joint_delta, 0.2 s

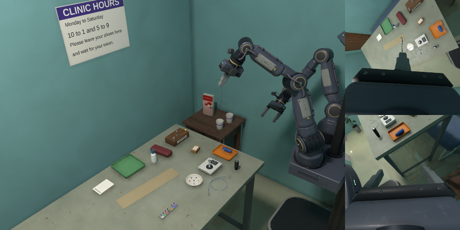R joints -10 27 -15 123 67 38 57, 418 -65 954, 22 72 -65, 89 -42 -16, 110. L joints -37 26 -92 35 22 98 103, 468 433 1380, 42 24 -87, -54 -71 -46, 0. Torso joints 519. Base. Camera -289 1562 1994, 61 -61 -50, -73 -68 -7

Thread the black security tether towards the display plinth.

B503497501
